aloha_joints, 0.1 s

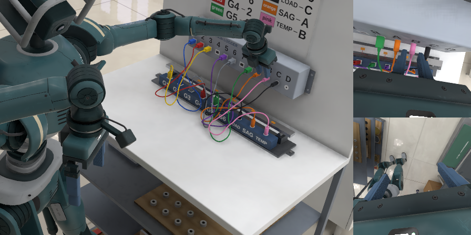R joints 7 123 20 109 -49 102 -153, 312 -366 412, 0 0 -100, 0 -100 0, 110. L joints 86 57 -76 64 58 -86 -116, 586 550 224, 26 40 -88, 85 -52 2, 25. Torso joints 484. Base. Camera 611 -1077 1090, -16 81 -56, 97 25 8
[1.509, 0.999, -1.329, 1.122, 1.012, -1.492, -2.020, 0.22, 0.126, 2.142, 0.355, 1.900, -0.858, 1.785, -2.664, 1.00, 0.484, 0.000, 0.000, 0.000]

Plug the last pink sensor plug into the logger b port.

[1.539, 1.121, -1.309, 1.349, 0.994, -1.547, -2.007, 0.22, 0.128, 2.142, 0.355, 1.902, -0.857, 1.785, -2.663, 1.00, 0.484, 0.000, 0.000, 0.000]
